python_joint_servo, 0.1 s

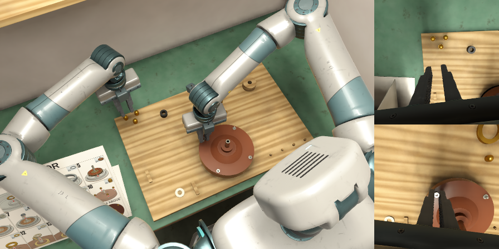R joints 100 14 -113 120 -92 67 -71, 447 -8 91, 0 0 -100, -9 -100 0, 11. L joints 95 39 -96 102 93 -87 69, 607 199 177, 0 0 -100, 11 -99 0, 21. Torso joints 759. Base. Camera 21 214 1128, 42 -16 -89, -41 -91 -3
right.servo_j([1.737, 0.250, -1.980, 2.095, -1.614, 1.174, -1.234])
right.gripper.move(0.011)
left.servo_j([1.664, 0.681, -1.672, 1.788, 1.627, -1.511, 1.208])
left.gripper.move(0.021)
torso.move(0.759)
base.move(0.000, 0.000, 0.000)

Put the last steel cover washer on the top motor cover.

right.servo_j([1.729, 0.246, -1.984, 2.091, -1.623, 1.171, -1.231])
right.gripper.move(0.010)
